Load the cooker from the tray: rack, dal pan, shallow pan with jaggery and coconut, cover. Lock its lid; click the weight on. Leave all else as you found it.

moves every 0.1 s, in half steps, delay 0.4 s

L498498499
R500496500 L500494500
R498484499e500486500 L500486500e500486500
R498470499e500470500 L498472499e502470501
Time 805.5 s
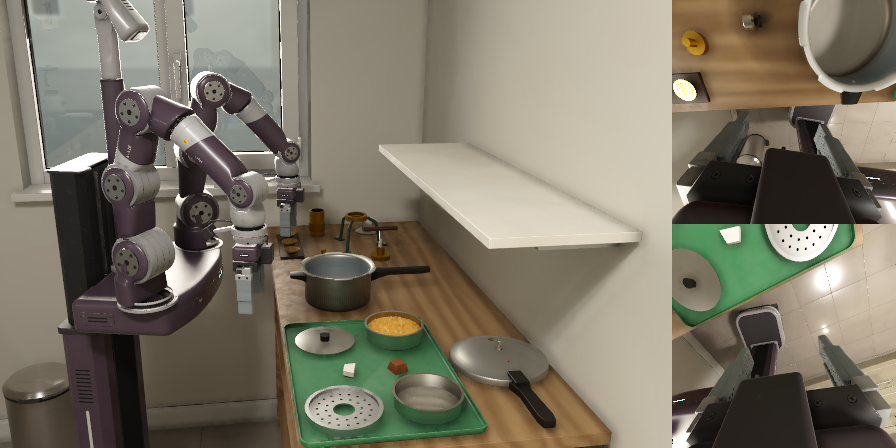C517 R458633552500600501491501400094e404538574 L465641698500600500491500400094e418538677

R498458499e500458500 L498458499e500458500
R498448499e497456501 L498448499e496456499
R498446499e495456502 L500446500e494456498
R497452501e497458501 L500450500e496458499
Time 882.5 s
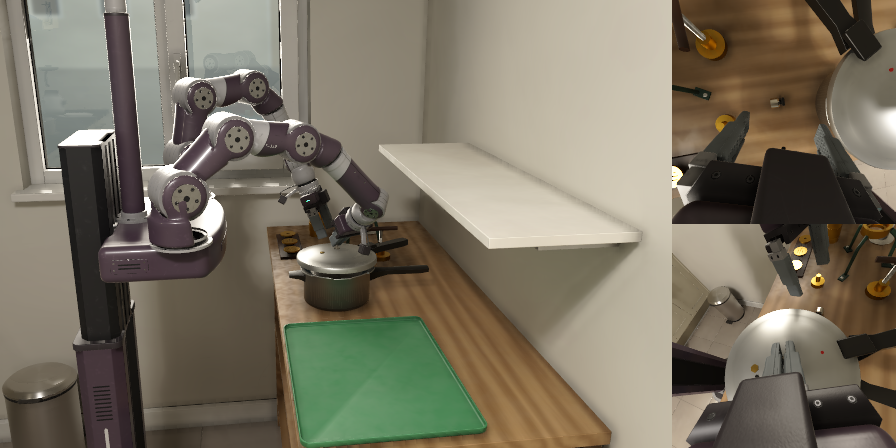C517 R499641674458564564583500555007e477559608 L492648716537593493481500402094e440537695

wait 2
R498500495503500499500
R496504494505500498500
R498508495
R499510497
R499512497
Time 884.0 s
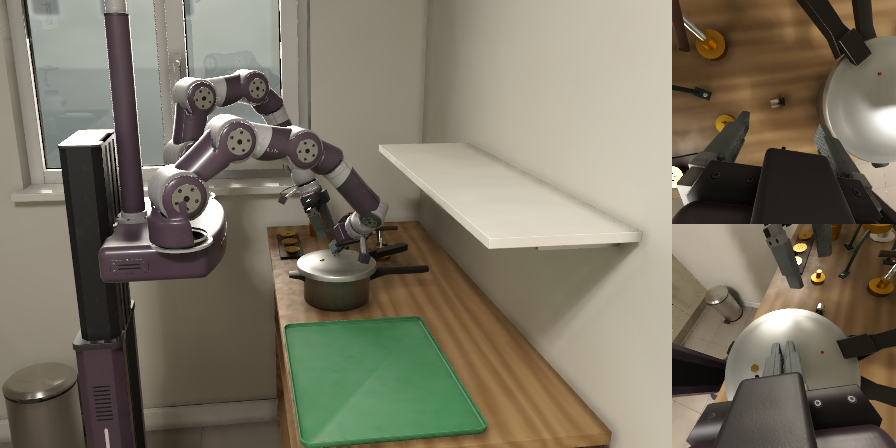C517 R499646673458563565583499555007e478564608 L492648716537593493481500402094e440537696

hold
hold
hold
R501490490
R510478476
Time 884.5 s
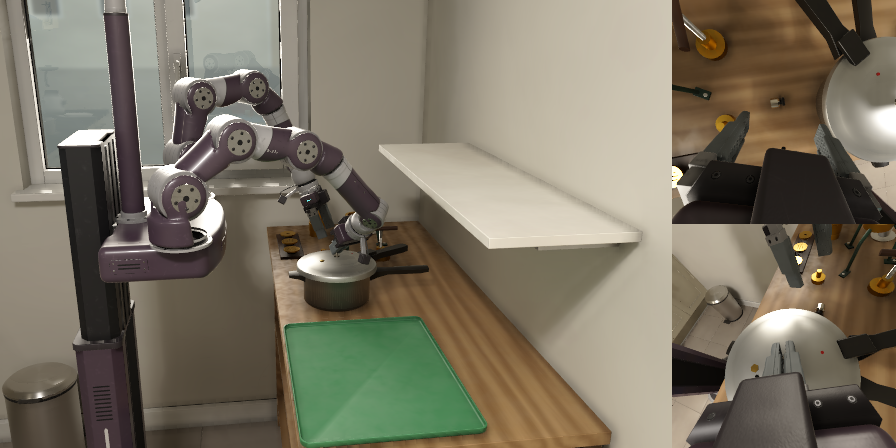C517 R499646673458564565584499555028e478564608 L492648716537593493481500402094e440538696

R527474465503506499493 L501498496499498502500
R545480461506518500500 L511498493499494508500
R556490460508528501493 L520498492497488514497
R561500466510534501500 L531498490497482520500
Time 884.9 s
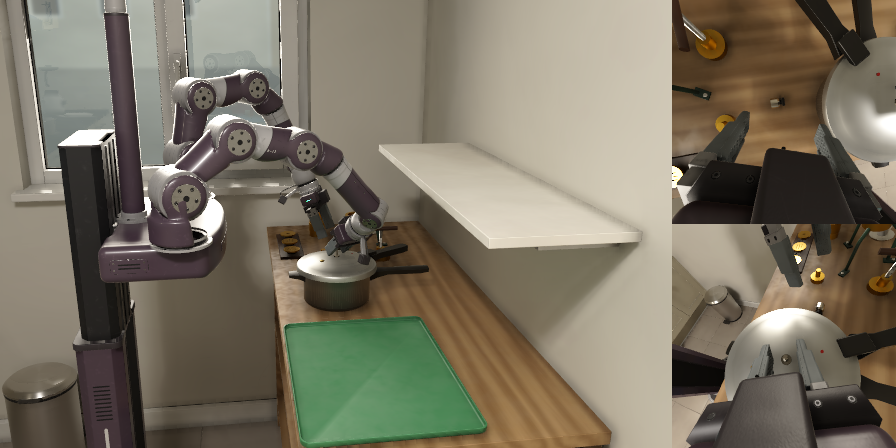C517 R499645672459564565584499554035e479562607 L492648716537593493481500402094e440537696

R559504470510536501492 L539498490499476521478
R557506471511536500500 L546500490501472522500
R557504471511534500495 L548498489506470519476
R557506469511534500500 L550498490510470514500
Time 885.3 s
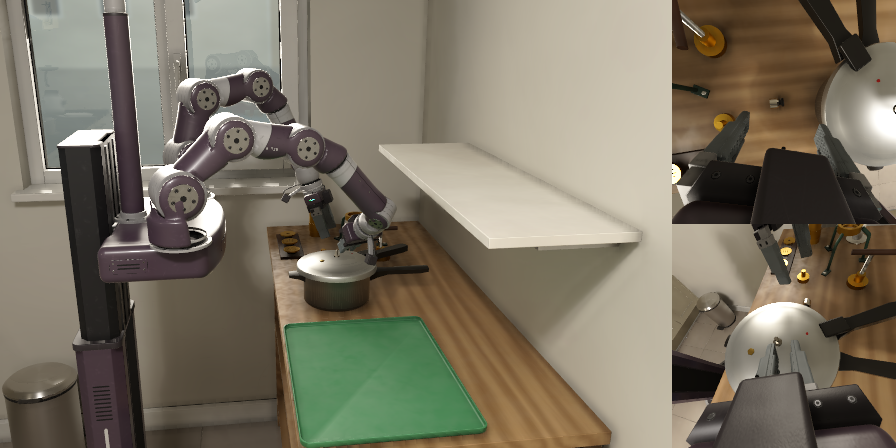C517 R508642665466561572590497544021e481561601 L495648716532594493485498401091e444536696

R560508474511536500495 L554496491512468508479
R562512481509536499500 L554496491514468503500
R561518494509536499500 L551498492516468497485
R565524508511536500500 L549498494518470491500
